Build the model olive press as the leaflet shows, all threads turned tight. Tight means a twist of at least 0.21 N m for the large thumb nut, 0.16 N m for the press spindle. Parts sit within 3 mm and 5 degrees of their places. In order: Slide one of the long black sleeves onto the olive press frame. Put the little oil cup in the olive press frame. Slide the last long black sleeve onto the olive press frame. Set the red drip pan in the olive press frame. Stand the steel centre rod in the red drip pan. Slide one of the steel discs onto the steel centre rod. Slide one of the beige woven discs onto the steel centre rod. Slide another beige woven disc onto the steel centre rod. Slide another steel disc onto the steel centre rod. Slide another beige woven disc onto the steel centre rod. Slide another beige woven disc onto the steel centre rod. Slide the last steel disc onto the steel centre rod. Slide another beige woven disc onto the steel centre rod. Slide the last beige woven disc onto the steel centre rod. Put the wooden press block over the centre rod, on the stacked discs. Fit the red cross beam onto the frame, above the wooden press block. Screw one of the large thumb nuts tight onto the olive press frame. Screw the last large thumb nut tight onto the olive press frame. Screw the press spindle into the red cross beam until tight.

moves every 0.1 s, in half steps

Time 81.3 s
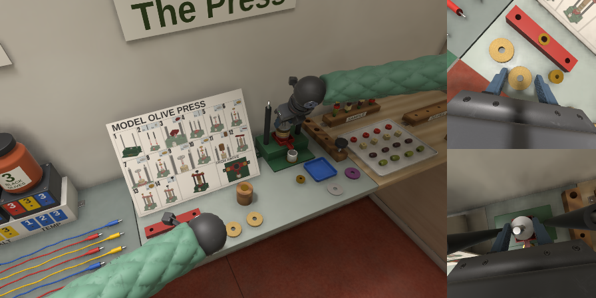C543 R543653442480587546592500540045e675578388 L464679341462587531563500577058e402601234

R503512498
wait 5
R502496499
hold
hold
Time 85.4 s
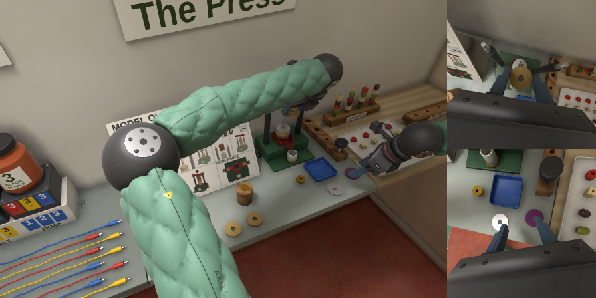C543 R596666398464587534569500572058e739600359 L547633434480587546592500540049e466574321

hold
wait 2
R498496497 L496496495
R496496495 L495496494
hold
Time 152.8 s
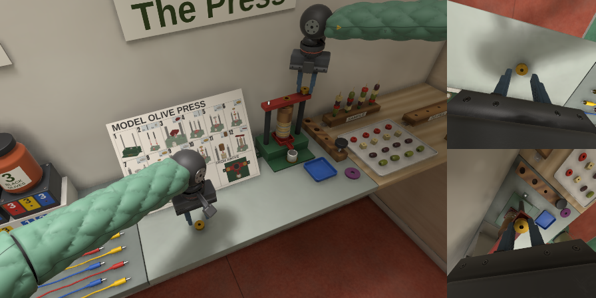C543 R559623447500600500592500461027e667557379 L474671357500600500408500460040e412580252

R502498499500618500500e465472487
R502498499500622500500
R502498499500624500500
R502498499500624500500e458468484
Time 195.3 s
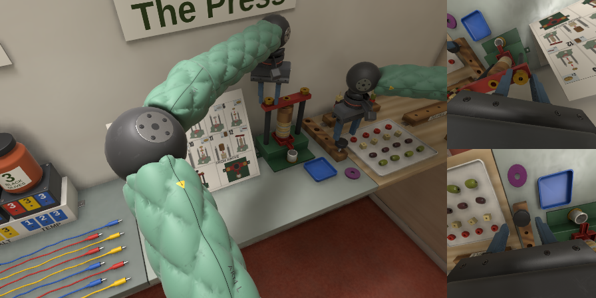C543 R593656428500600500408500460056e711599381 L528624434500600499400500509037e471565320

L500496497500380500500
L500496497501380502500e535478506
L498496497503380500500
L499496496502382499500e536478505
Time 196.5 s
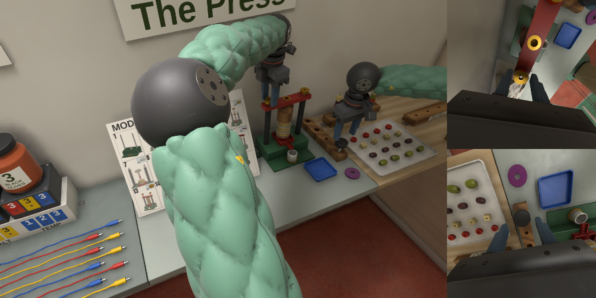C543 R593656428500600500408500460056e711599381 L529624434500600500550500414037e487545314

hold
hold
L500498497500510500482e494532522
L500498497500526500500e472552526
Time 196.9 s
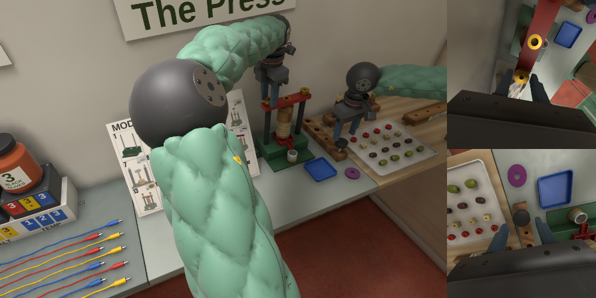C543 R593656428500600500408500460056e711599381 L528624434500600500548500412036e486546315

L498498497502562499500e448578534
L498498497502596499500
L498498497500614500500
L499498496500620500500e482558529
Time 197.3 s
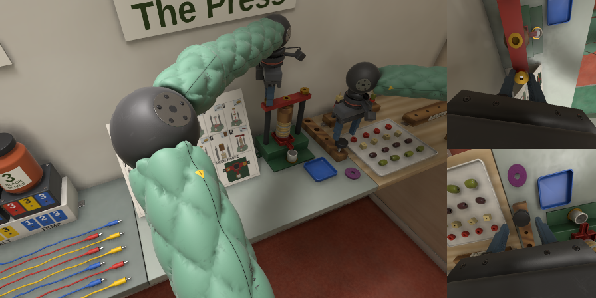C543 R593656428500600500408500460056e711599381 L528624434500600500491500400028e476557318

L499498496500622500500
L499498496500620500500e491550527
L498498497499620498500
L498498497499620498500e495548526
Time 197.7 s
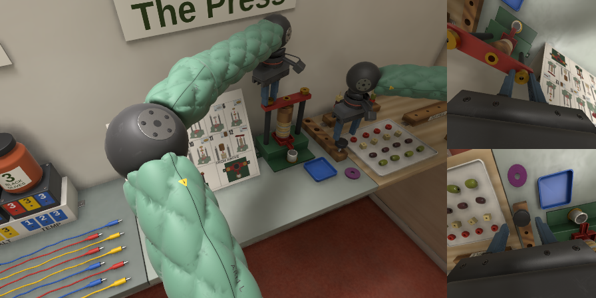C543 R593656428500600500408500460056e711599381 L528624434500600500418500443027e471565320

L498498497499616498500
L498498497500618500500e501544524
L498498497500620500500
L498498497500618500500e503544523
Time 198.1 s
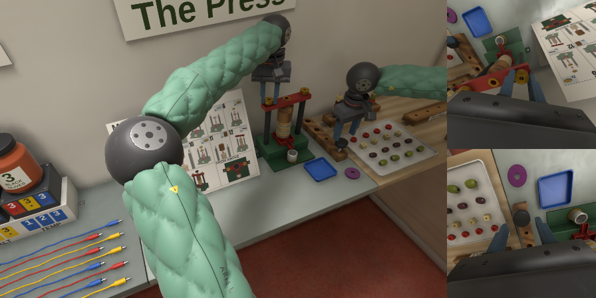C543 R593657428500600500408500460056e711599381 L529624434500600500403500524027e468572321

L496498495500616500500
L496498495500610500500e509526518
L496498495500608500500e510520517
L496498495500608500500
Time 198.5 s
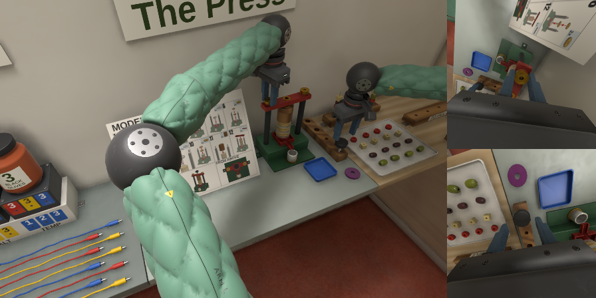C543 R593656428500600500408500460056e711599381 L529624434500600500450500586027e466575322

L496498495500616500500e507536522
L496498495500618500500
L496498495500614500500e510532520
L496498495501614502500
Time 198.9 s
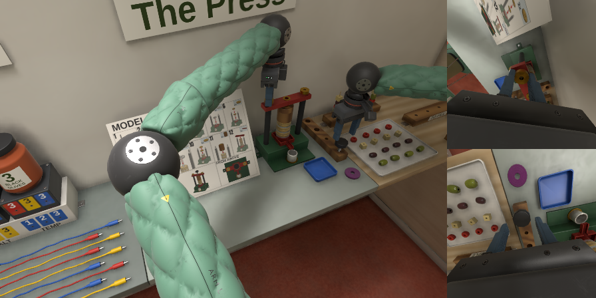C543 R593656428500600500408500460056e711599381 L529624434500600500529500596027e465580324

L496498495501614502500e509532518
L496498495500616500500
L496498495500614500500e510530520
L496498495500612500500
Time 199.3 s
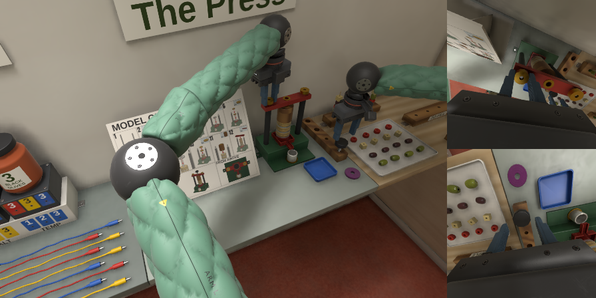C543 R593656428500600500408500460056e711599381 L529624434500600500590500544027e464585325

L496498495500614500500e510526517
L496498495500604500500
L496498495500566500500
hold
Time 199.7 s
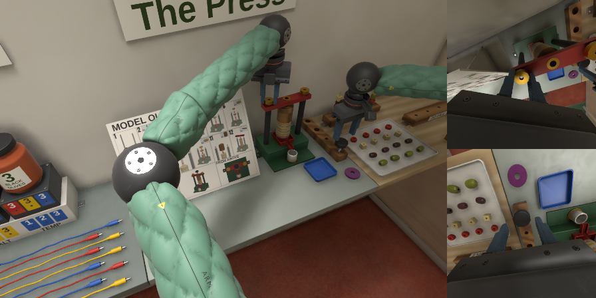C543 R593656428500600500408500460056e711599381 L529624434500600500597500477027e463588326

hold
R498498497 L496496495500498500510
R498508497
R498520497 L496496495500488500500
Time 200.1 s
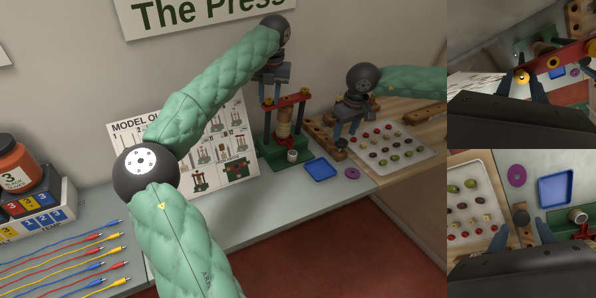C543 R593657428500600500408500460056e711599381 L528624434500600500597500476037e463589326

R500534497 L500498497500450500500e518500511
R500544497 L503498498500412500500e520492510
R500536497 L503496498500392500500
R499524496 L500494497500388500500e518490507
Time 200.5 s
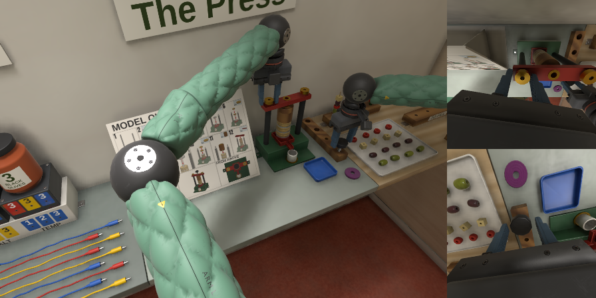C543 R593666428500600500408500460056e711602381 L528624434500600500596500528037e464586325

R498510497 L498498497500386500500
L499496496500386500500e519488506
L499496496500384500500
L499494496500384500500e520486507
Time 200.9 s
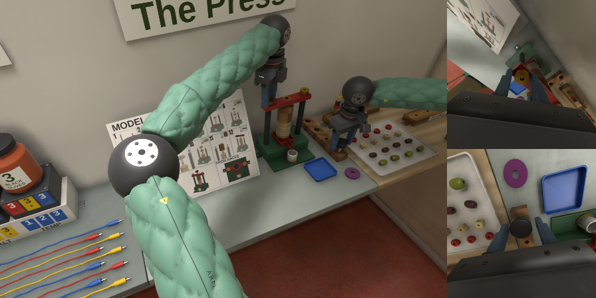C543 R593667428500600500408500460056e711603382 L528624434500600500546500589037e465581324

L498498497500380500500
R500496497 L500496497500382500500e522482506
L500498497500380500500
L499496496500380500500e523484507
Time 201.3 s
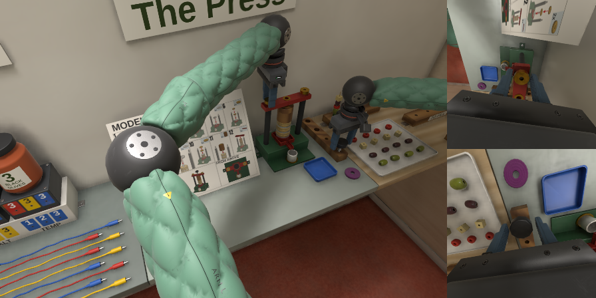C543 R593667428500600500408500460056e711603382 L529624434500600500463500593037e466576323

L498496497500380500500
L498496497500382500500e523486507
L498496497500382500500
L499496496502382499500e525482506
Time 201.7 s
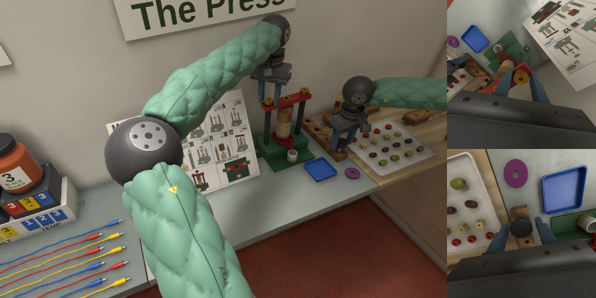C543 R593667428500600500408500460056e711603382 L528624434500600499406500534037e468570321

L499498496500380500500
L499494496500382500500e530480507
L500498497500380500500
L499496498500382500500e534478505
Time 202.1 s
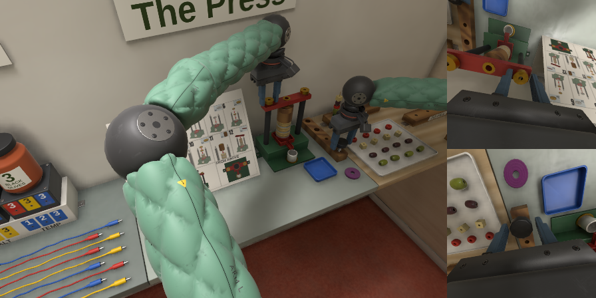C543 R593667428500600500408500460056e711603382 L528624434500600500413500451037e472564319

L498498497500380500500
L498494497503382500500e534478505
L499496496502414499500
L499496496500460500500
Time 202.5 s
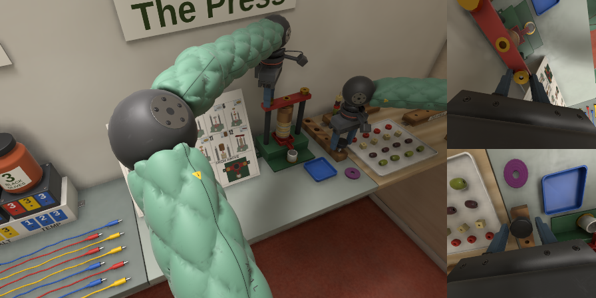C543 R593667428500600500408500460056e711603382 L528624434500600500472500404037e476557317

hold
hold
hold
hold
